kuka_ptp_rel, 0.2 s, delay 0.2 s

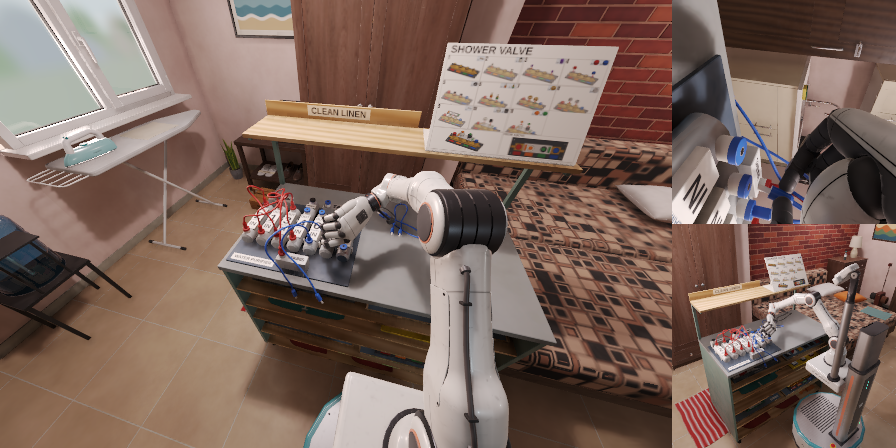R joints -13 39 84 15 122 121, 535 352 977, 2 85 -52, -100 7 7, 0, tips 25 51 154, 26 79 157, 9 65 88, -14 62 79, -32 59 72. Torso joints 470. Base. Head 14 43. Camera 22 177 1541, 71 17 -69, 23 -97 0

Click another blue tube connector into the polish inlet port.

PTP_REL {A1 -0.18, A2 -0.45, A3 1.09, A4 0.84, A5 -2.13, A6 -0.41}
SET_thumb({thumb_x 0.4, thumb_y 3.2, thumb_z -1.1})
SET_index({index_x 0.5, index_y -2.0, index_z -1.0})
SET_middle({middle_x 0.0, middle_y -1.0, middle_z 0.9})
SET_ring({ring_x 0.2, ring_y -1.2, ring_z 0.2})
